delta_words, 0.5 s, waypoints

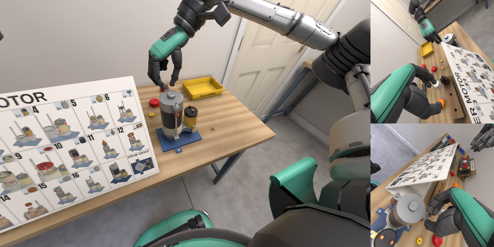R -44 201 341, 0 100 0, -91 0 -41, 15, tips 15 32 124, 23 62 125, 6 62 125, -10 40 66, -22 39 60. L -365 83 234, -1 100 1, -83 0 -55, 41, tips 15 -19 124, 24 -75 126, 6 -75 126, -10 -40 66, -21 -39 59. Base. Camera 420, 4 75 66, 100 -5 0

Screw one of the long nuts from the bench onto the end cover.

R left 3 down 1 near 1 ccw 62 open 1t500500500m500500500r500500500l500500500 L left 1 tipaway 0 close 1t500500500i500500500m500500500r500500500l499500500 B499499500
